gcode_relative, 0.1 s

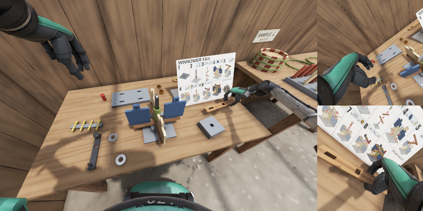R 613 -450 54, 0 0 -100, 94 34 0, 30, tips 15 22 124, 24 68 126, 6 68 125, -10 42 56, -22 42 51. L 402 226 401, 3 0 -100, -97 -24 -3, 29, tips 15 -25 125, 24 -69 125, 7 -69 125, -10 -40 66, -21 -39 60. Base. Head 1 42. Camera 133 1 561, 66 1 -75, 2 -100 0

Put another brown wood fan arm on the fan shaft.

T1 G91 G1 X-3.3 Y19.7 Z11.7 A-0.1 B-0.1 C3.0 S15.0
T1 M100 (thumb) 0.1 2.0 -1.0
T1 M100 (middle) -0.7 -1.1 0.0
